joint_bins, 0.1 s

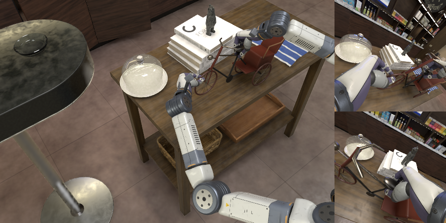R joints 85 24 -60 66 59 -74 42, 749 -124 206, 6 24 -97, 100 -2 5, 0, tips 17 35 124, 20 53 125, 4 48 121, -12 48 122, -28 50 110. L joints 62 26 -37 67 87 -49 39, 745 85 194, 1 -92 -38, -100 -1 0, 0, tips 15 -39 125, 16 -57 126, 6 -44 74, -10 -40 65, -21 -39 59. Torso joints 644. Base. Camera 68 659 1064, 55 -33 -77, -58 -81 -7

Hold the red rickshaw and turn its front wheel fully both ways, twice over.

128 128 128 128 128 128 128 0 128 128 128 128 130 129 128 129 128 128 128 128 128 128 128 116 124 139 123 141 131 109 0 128 128 128 128 129 128 128 128 127 128 128 127 128 128 127 128 128 128 128
